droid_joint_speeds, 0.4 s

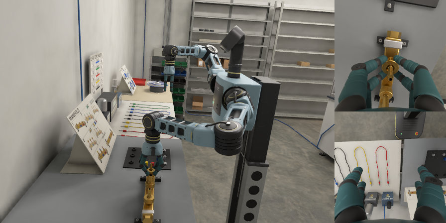R joints -3 119 23 120 -56 90 127, 363 -305 300, 0 0 -100, 0 100 0, 112, tips 19 -66 131, 19 66 131, -19 66 131, -19 -66 131. L joints 59 72 -67 114 -101 87 -131, 424 313 77, 0 0 -100, -99 -14 0, 11, tips 19 14 130, 19 -14 130, -19 -14 130, -19 14 130. Torso joints 756. Base. Camera 395 1271 639, -2 -95 -30, -100 0 7

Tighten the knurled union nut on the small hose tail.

[0.00, 0.00, 0.00, 0.00, 0.00, 0.00, 0.00, 0.00, 0.000, 0.000, 0.000, 0.000, 0.000, 0.000, 0.000, 0.000, 0.000, 0.000, 0.000, 0.000, -0.01, -0.01, 0.01, -0.01, 0.00, 0.01, -0.24, 0.75, 0.001, 0.044, 0.012, 0.000, -0.062, 0.020, 0.000, -0.066, 0.022, 0.000, 0.060, 0.020, 0.000, 0.000, 0.000, 0.000]
